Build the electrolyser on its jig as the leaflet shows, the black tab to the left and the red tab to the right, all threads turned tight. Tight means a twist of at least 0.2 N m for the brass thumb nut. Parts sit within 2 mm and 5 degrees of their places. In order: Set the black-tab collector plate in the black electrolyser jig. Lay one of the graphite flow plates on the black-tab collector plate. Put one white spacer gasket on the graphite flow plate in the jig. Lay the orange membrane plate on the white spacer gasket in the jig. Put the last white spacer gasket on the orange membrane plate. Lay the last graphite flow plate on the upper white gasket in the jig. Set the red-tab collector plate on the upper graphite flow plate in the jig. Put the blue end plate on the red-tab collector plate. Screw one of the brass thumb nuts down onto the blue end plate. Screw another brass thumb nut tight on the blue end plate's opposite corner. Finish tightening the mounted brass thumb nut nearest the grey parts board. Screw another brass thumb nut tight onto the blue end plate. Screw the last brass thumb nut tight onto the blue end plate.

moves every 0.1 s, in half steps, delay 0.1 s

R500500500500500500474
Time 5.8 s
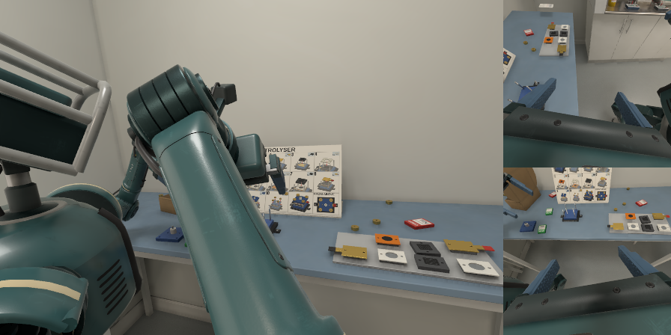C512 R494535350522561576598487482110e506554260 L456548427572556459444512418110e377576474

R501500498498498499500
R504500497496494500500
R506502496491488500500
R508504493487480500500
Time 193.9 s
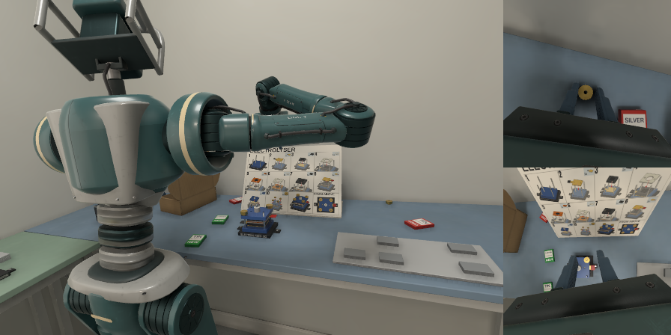C512 R517534478507588546599500484036e554514396 L363604606521582554593500464026e354545502

hold
hold
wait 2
L500484500
L501462498
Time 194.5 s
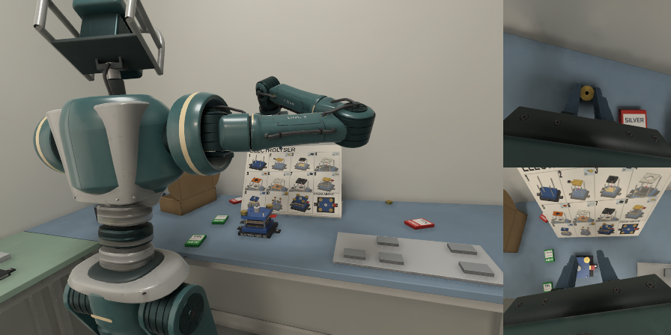C512 R517534478507588546599500484036e554514396 L363604606521582554593500464023e354545502

L512436488500504500500e467518482
L527418476500508500500
L538408463500512500500
L543406457500514500500
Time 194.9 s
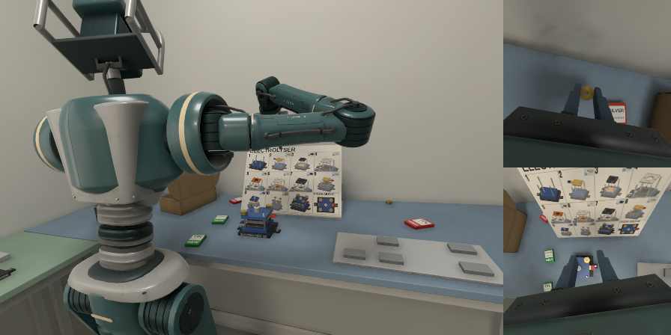C512 R517534478507588546599500484036e554514396 L367590602522582553592500461023e348549499

L548406452500516500500
L550408453500516500500
L551408454500514500500
L551406454498514499500e497488505
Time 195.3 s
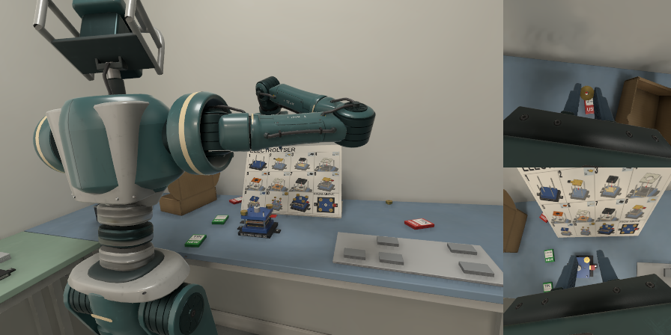C512 R517534478507588546599500484036e554514396 L377571592527582551588501452023e340549495

L552406452498516499500
L552406452501516498500
L552406452501516498500
L551406454498516499500
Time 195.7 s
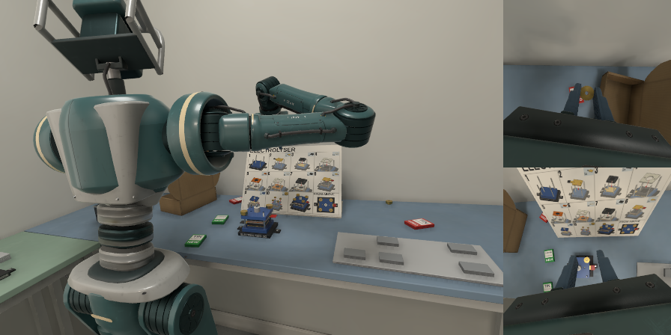C512 R518534478507588546599500484036e554514396 L388552581532582548582501443023e340546497

L551408454498514499500
L549414455500514500500e526470524
L538432463500512500500e526478519
L525454476500508500500
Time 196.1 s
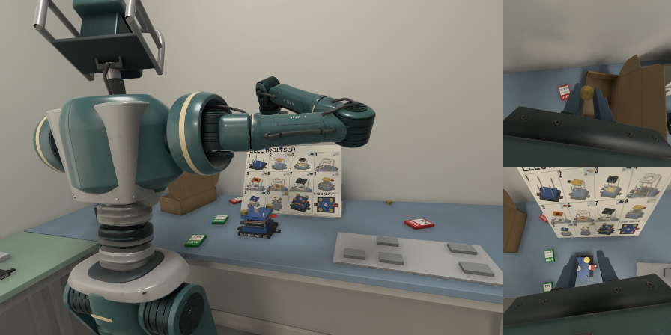C512 R518534478507588546599500484036e554514396 L398534572537582544576501435023e343540501

L514476489
hold
hold
hold
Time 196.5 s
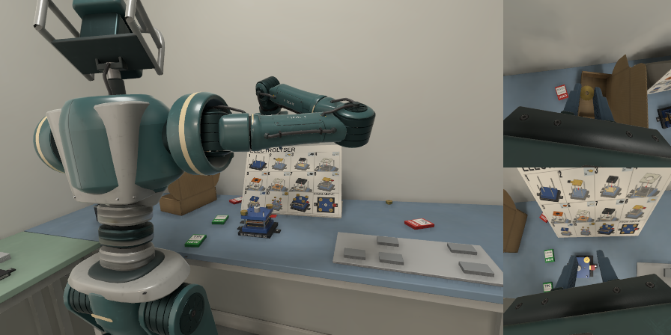C512 R517534478507588546599500484036e554514396 L400530569538582543575500434023e346537503

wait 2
B498496500
B495489500
B491481500
B488474501
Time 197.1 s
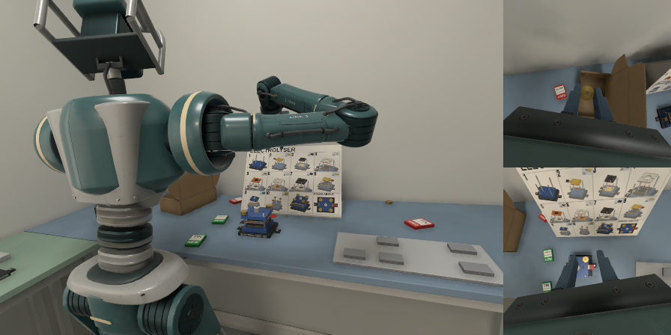C512 R519534476507588546599500484036e556514394 L402530568538582543575500434023e347537502

B486469501
B486467501
B486468500
B487471500
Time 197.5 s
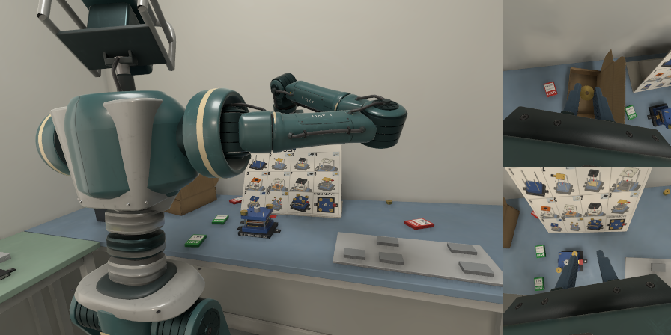C512 R529534466507588547599500484036e565514385 L412530557538582543575501434023e356537492

B489477500
B493484501
B497492500
hold
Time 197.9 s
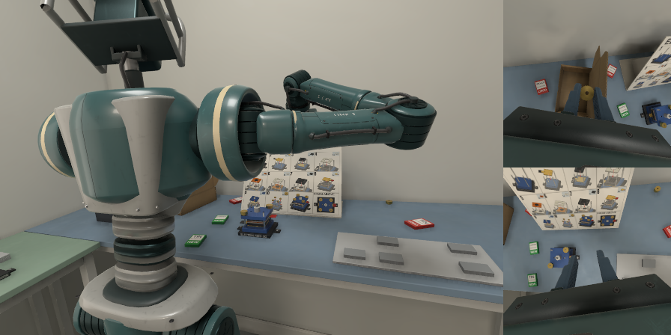C512 R536534459507588547599500485036e573514377 L419530550537582543575501434023e364537484

hold
hold
hold
hold
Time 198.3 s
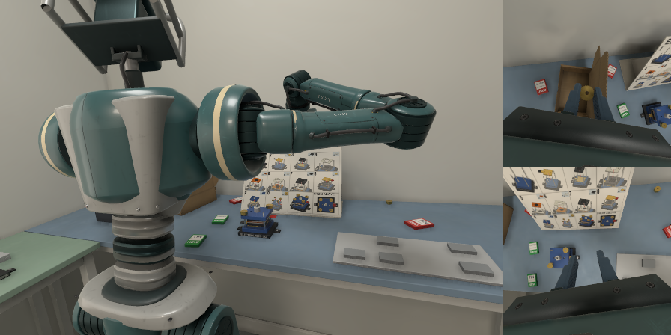C512 R536534459507588546599500484036e573514377 L419530551538582543575500434023e364537484

hold
hold
L512500490500502500500
L528498478500506500500
L553502459500512500500e500498500
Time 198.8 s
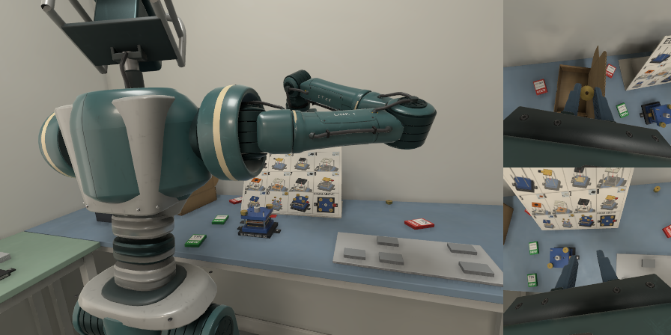C512 R536534459507588546599500484036e573514377 L420530549538582543574500433023e365537484

L572506444500516500500e504502500
L580516432500520500500
L580528428500522500500
L575540428500522500500
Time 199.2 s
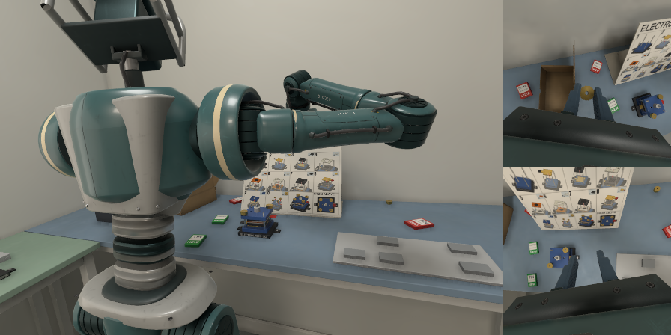C512 R536534459507588547599500484036e573514377 L435532537543582538566501424023e366539484

L568550429498520499500
L565556430498520499500
L563560430500520500500e519546483
L563562430500520500500
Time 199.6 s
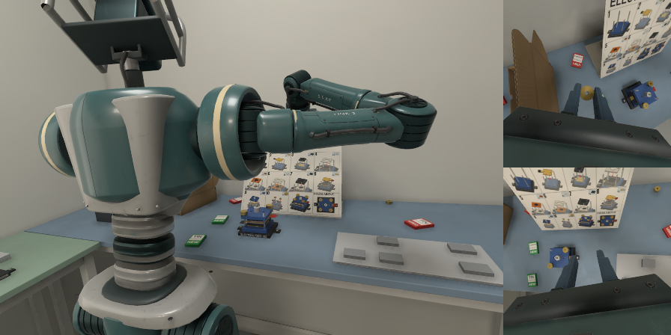C512 R536534459507588546599500484036e573514377 L449543522548582531554500416023e370546482

L561564430500520500500
L561562430500520500500
L561562430500520500500
L563560430498520499500
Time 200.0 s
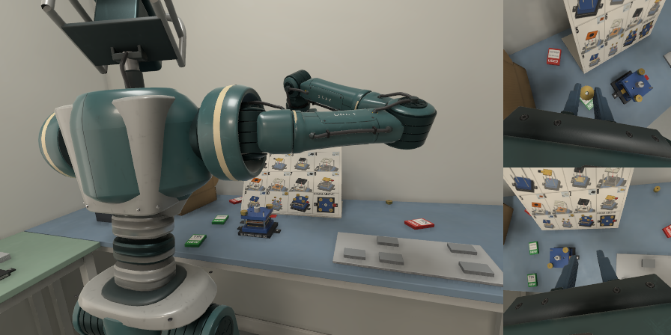C512 R536534459507588546599500484036e573514377 L462556507552582524541501409023e374555478

L565558430498522499500
L569556431500522500500
L569554431500520500500e544532477
L568550433500518500500
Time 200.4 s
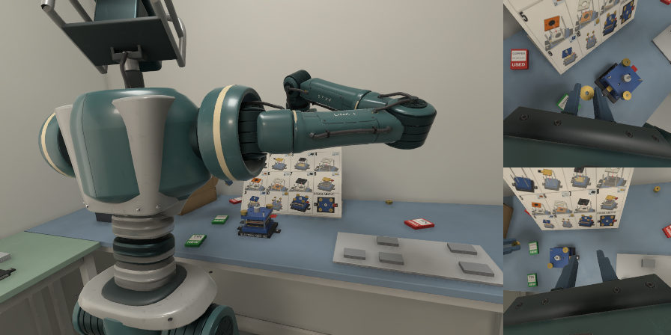C512 R536534459507588546599500484036e573514377 L476569493555582515526500404023e381561474

L561548439501516498500
L539544461500512500500
L516536481
L504520495
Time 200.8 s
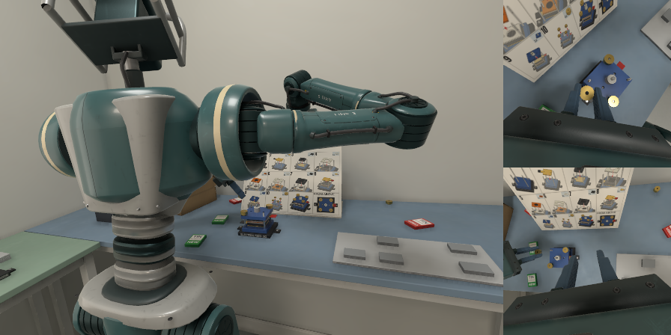C512 R536534459507588547599500484036e573514377 L487578482556582509516500401023e388566470

hold
hold
hold
L511500501
L522502500
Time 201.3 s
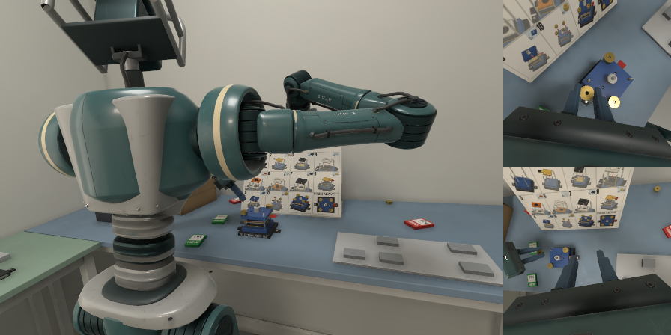C512 R536534459507588547599500484036e573514377 L487580482556582509516500401023e388567469

L535504501
L539508501
L529514501
L512518499
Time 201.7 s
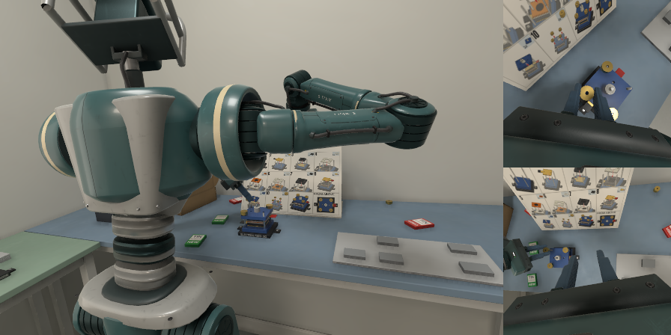C512 R536534459507588546599500484036e573514377 L494581482556582509516500401023e394567470

L500518500
L499516502
L499514502
L500510500
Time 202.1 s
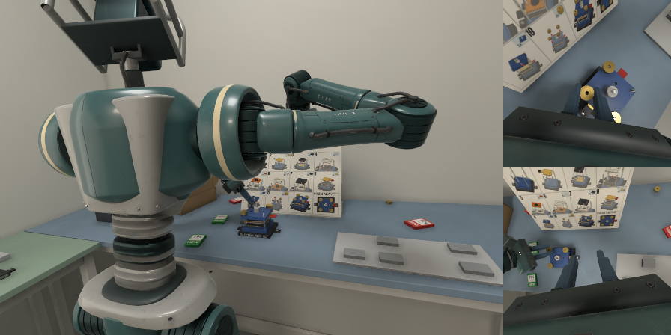C512 R536534459507588547599500484036e573514377 L495585482556582509516500401023e394568468

hold
hold
L500500500
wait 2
L498504499
L498508499
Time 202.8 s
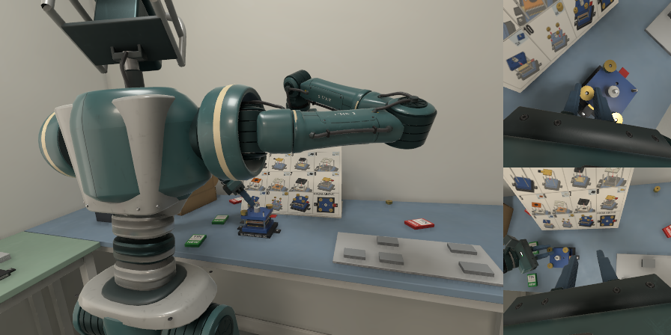C512 R536534459507588547599500484036e573514377 L495586482556582509516500401023e394568468

L500508500
hold
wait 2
L500504500500500500511
hold
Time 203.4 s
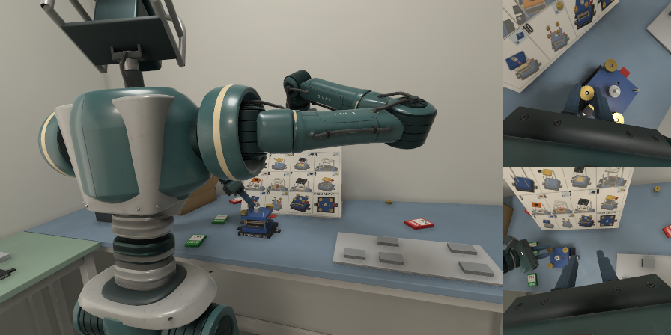C512 R536534459507588547599500484036e573514377 L495587482556582509516500401023e394568468

hold
hold
L498500499499500502500
L498498499498500508500
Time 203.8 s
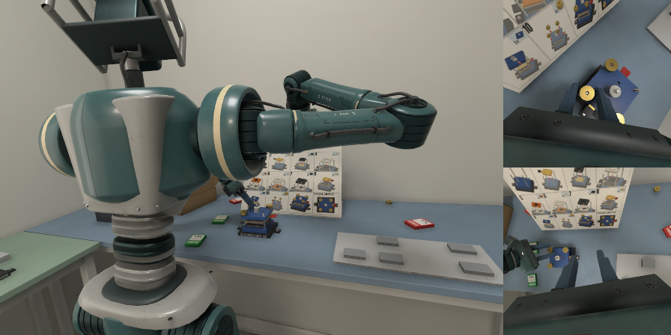C512 R536534459507588546599500484036e573514377 L495587482556582509516500401034e394568468

L501496498497500516500
L501496498495500524500
L499496497493502532500
L497494496494502535500
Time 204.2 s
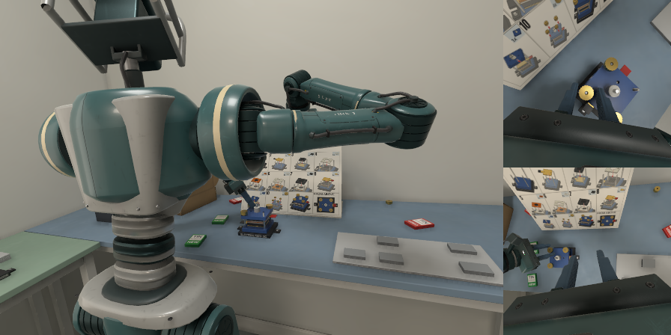C512 R536534459507588547599500484036e573514377 L494587482547588508516500401034e398566470

L497496496493502537500e562468510
L497500496493500537500
L497504496493500537500e553456515
L497504496494502535500e548446521
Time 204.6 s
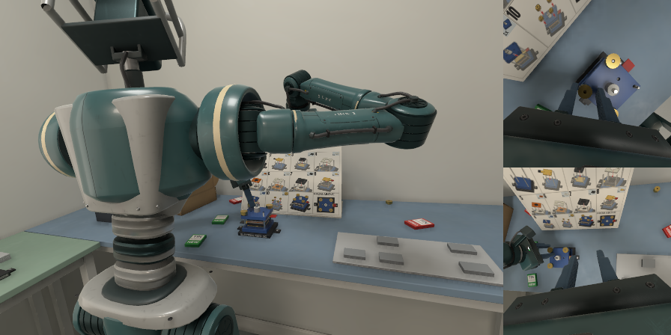C512 R536534459507588547599500484036e573514377 L494586482523597504516500401034e411559473

L498504499495502529500e539450517
L498502499497500521500
L498500499498476513500e514468511
L500500500499434506500e502468519
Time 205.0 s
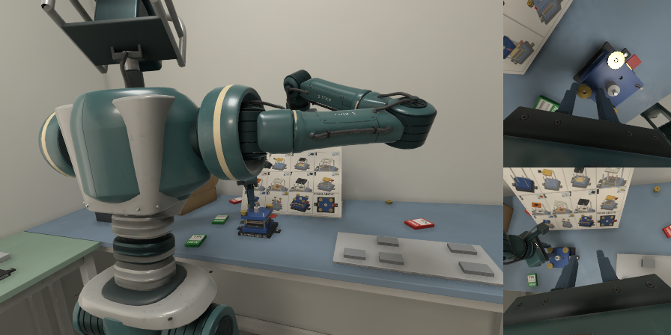C512 R536534459507588547599500484036e573514377 L493587482502600500516500401034e419549476

L500500500501404503500
L501500498501392503500e498494504
L501500498501390503500
L500500500501390503500e498500499
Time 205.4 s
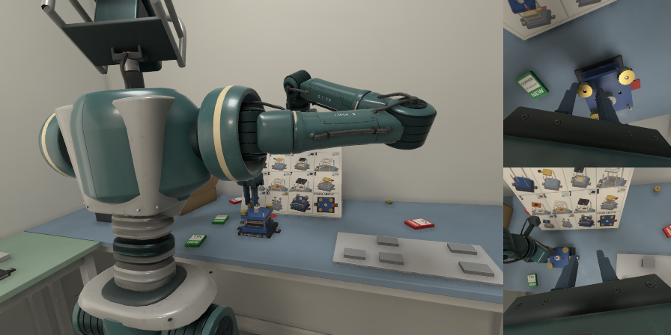C512 R536534459507588546599500484036e573514377 L493588482500600500568500427034e419546478

L500500500501390503500e497500501
L500498500501390503500
L500500500501390503500e499498502
L500500500501390503500
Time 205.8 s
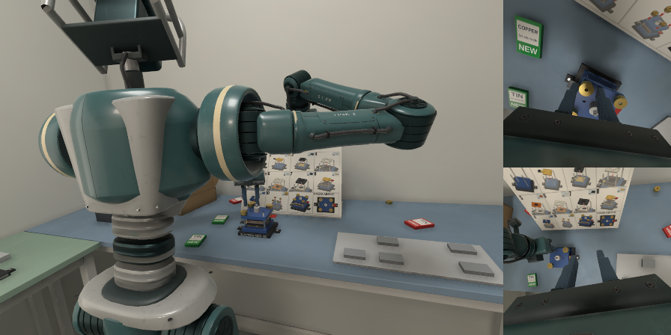C512 R536534459507588546599500484036e573514377 L493587482500600500600500496034e420546478

L499500502501390503500e499496502
L499502497501390503500
L500500500501414503500
L501500498500456500500
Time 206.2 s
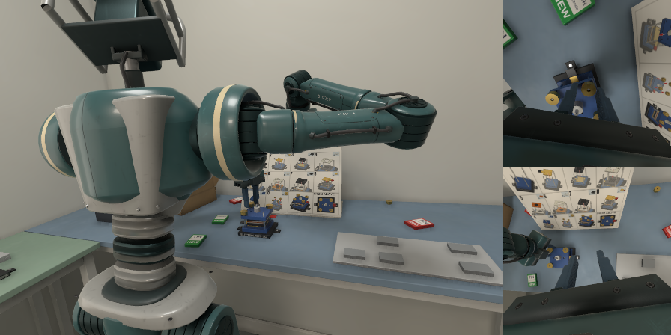C512 R536534459507588547599500484036e573514377 L493588482500600500573500568034e419546477

L500500500500488500500
L500500500
hold
L500500500500500500481
L500500500
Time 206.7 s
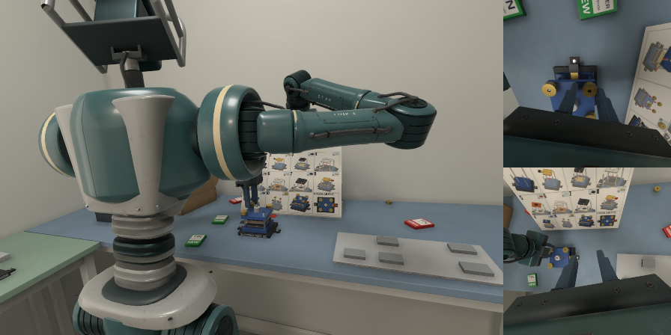C512 R536534459507588547599500484036e573514377 L493587482500600500558500581034e420547477

hold
hold
hold
hold
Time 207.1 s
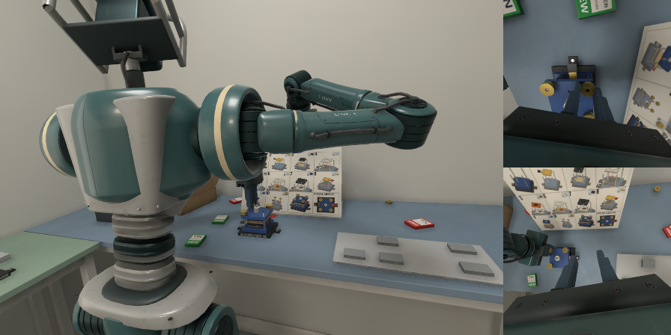C512 R536534460507588546599500484036e573514377 L494588482500600501558499581023e420547477

L495500496499526502500
L495500496498570499500
L497498496498602499500
L497498496499614497500
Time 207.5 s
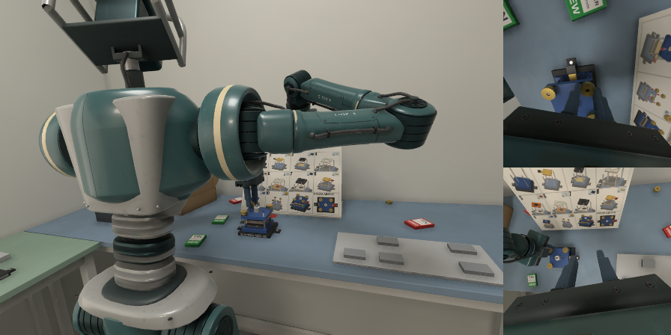C512 R536534459507588546599500484036e573514377 L493588482500600500574500567023e419545478

L499498497499616497500
L501498498499616497500
L504498497499616497500
L505498498498616495500
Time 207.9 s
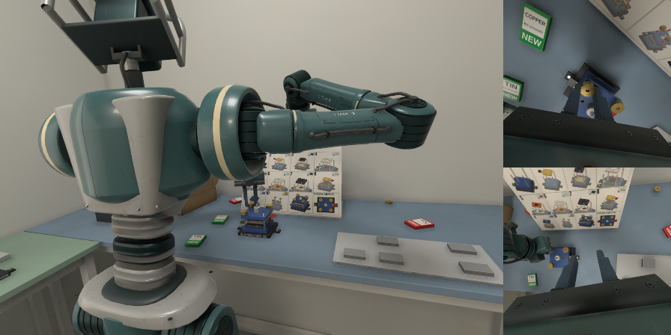C512 R536534459507588547599500484036e573514377 L492588482499600501600501492023e418541480

L507498499498616495500
L508496497498616495500
L511496496496618494500
L512496495496618494500
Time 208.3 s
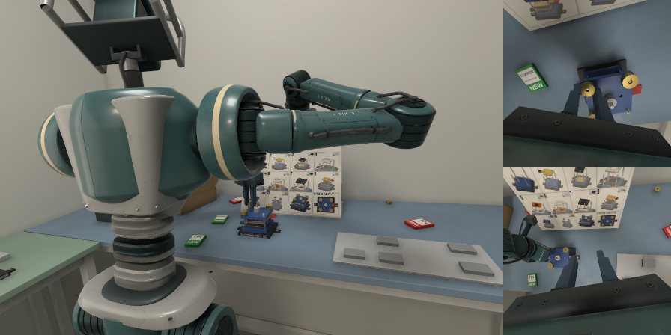C512 R536534459507588547599500484036e573514377 L492588482498600501562502422023e418536482

L514496494496616494500
L515496492496616494500
L514496489496618494500
L514496489495618493500
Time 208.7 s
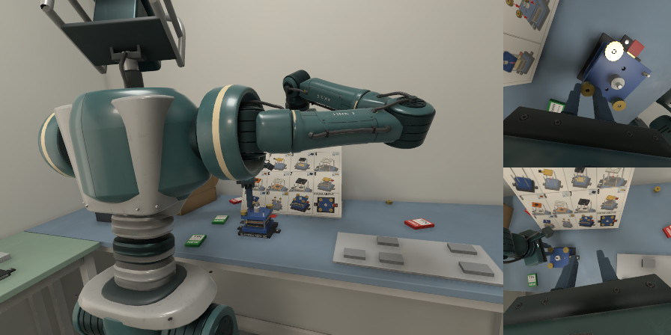C512 R536534460507588546599500484036e573514377 L491588483498600501485501401023e418533484

L515496487495618493500
L514496485495618493500
L512496484494618495500
L511496481494618495500
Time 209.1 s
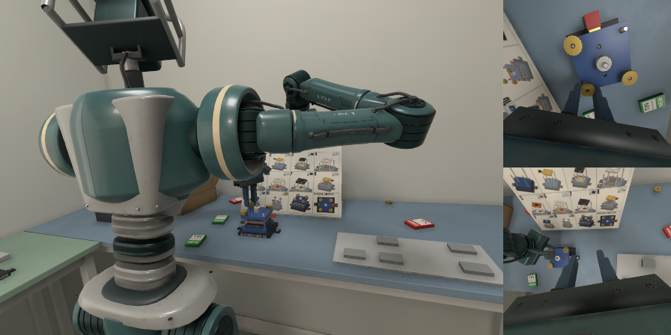C512 R536534460507588546599500484036e573514377 L492588484499600502417500445023e418530484

L511496481495618496500
L509496482495616496500e507498499
L507496481495616497500e505500498
L507494481495618497500
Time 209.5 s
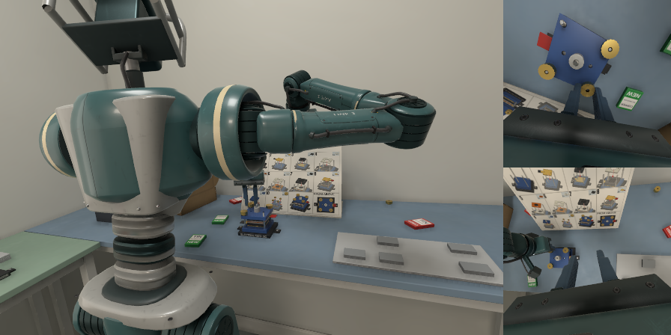C512 R536534460507588546599500484036e573514377 L492588484499600502403499523023e418528485

L504494482495618497500
L504494482495618497500
L503494484496592498500
L501494485496548500500
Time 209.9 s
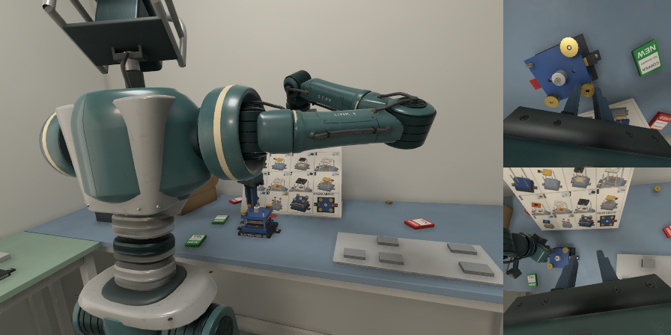C512 R536534460507588546599500484036e573514377 L493588484500600502452498588023e419526485

hold
hold
hold
L500494487496500500510
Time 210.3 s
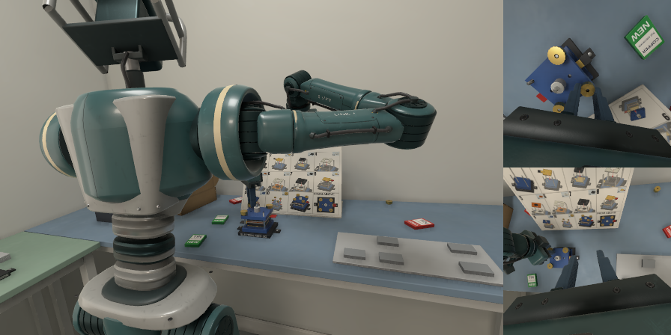C512 R536534460507588546599500484036e573514377 L493588483500600502471498596023e419526485

hold
hold
L502500496
L503500499498492499500
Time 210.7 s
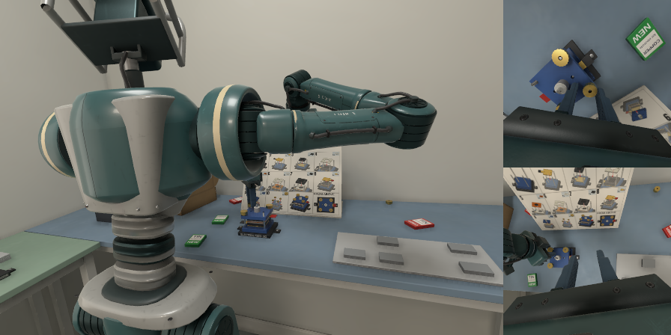C512 R536534459507588547599500484036e573514377 L493587482500600500471500596034e419526485

L501500503500476500500
L500500504500458500500
L501500503499442502500
L499500502499424502500
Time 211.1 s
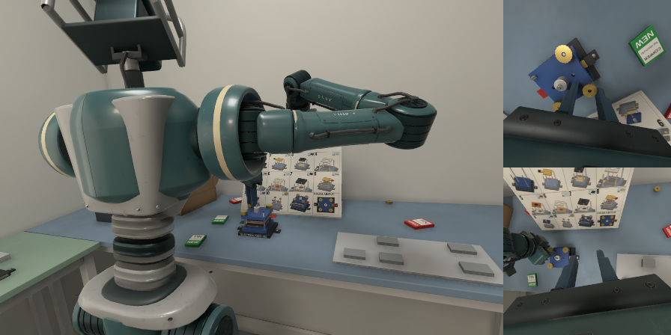C512 R536534459507588547599500484036e573514377 L493587483500600500457500590033e419526485

L500500500499406502500
L498500499501394503500
L500500500501390503500
L500500500501390503500e499514497
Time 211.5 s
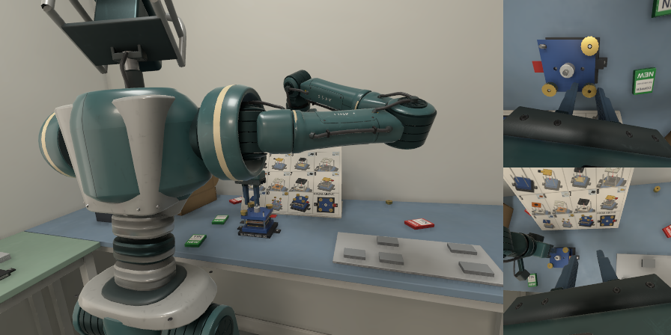C512 R536534459507588546599500484036e573514377 L493587483500600500412500547033e418527485

L500500500499390502500
L500502500499390502500
L500502500501390503500
L500500500501390503500
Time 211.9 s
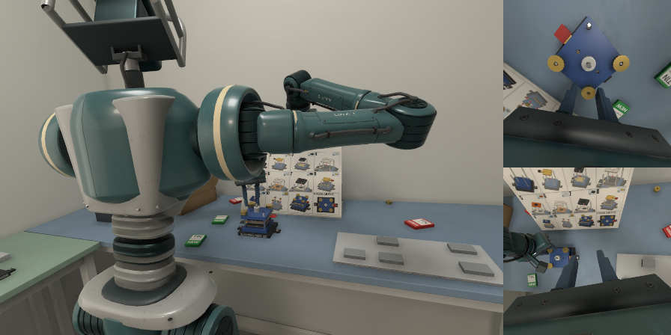C512 R536534459507588546599500484036e573514377 L493588483500600499404500471033e418529484

L500498500501390503500
L499500502501390503500
L500502500501390503500e498518495
L500500500501392503500
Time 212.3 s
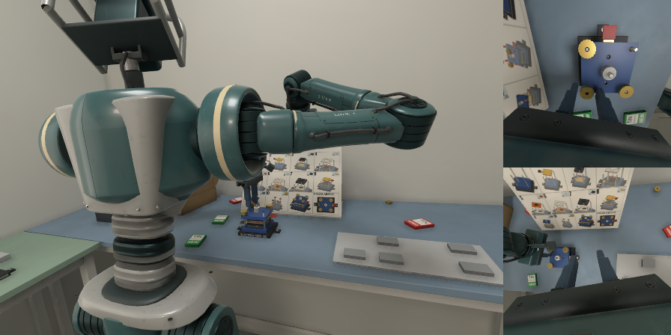C512 R536534459507588547599500484036e573514377 L493587483500600500453500412033e418531484

L500500500501392503500
L499500502501390503500
L500502500501390503500
L500500500501390503500
